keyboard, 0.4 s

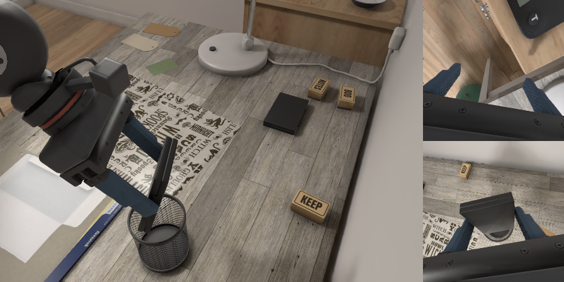R -75 325 244, 58 81 -10, -9 -6 -99, 72. L 63 373 1105, 0 100 0, 31 0 -95, 110. Camera 510, -1 73 69, 100 1 0

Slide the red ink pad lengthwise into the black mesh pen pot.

R> d3 f6 s2 l1 x10
